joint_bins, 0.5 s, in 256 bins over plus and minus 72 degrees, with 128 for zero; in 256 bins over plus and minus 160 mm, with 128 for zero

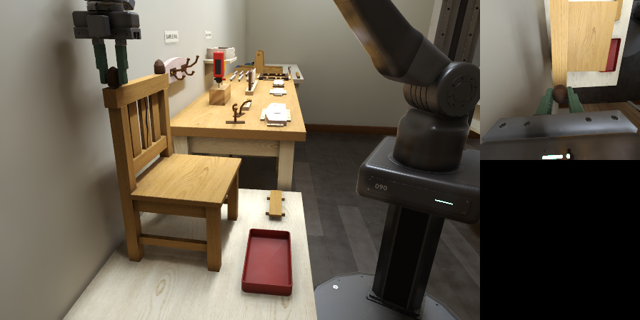R joints 45 60 24 0 96 -73, 521 -549 442, 1 0 -100, -48 88 0, 27. Torso joints 457. Base. Camera 941 35 531, -78 -51 -37, -55 83 1

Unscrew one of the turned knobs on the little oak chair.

128 129 126 128 130 211 97 128 128 128 128
